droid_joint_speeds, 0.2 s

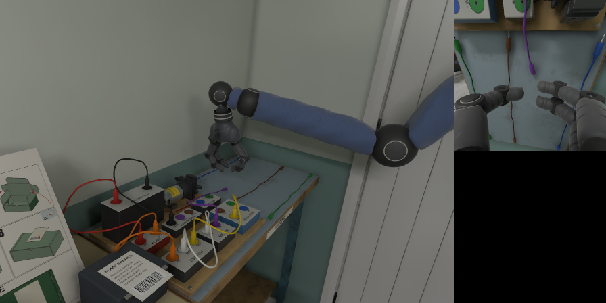R joints 32 7 11 70 -19 -112 30, 862 -418 898, -17 -9 -98, 90 -42 -11, 20, tips 0 -22 159, 15 21 160, -15 21 160. Torso joints 932. Base. Camera 742 553 1304, 13 -94 -33, -98 -16 8

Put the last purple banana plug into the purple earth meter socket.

[-0.13, -0.14, 0.53, 0.13, -0.46, 0.40, -0.87, 0.87, 0.000, 0.000, 0.000, 0.000, 0.000, 0.000, 0.000, 0.000, 0.000, 0.000, 0.000, 0.000, 0.00]
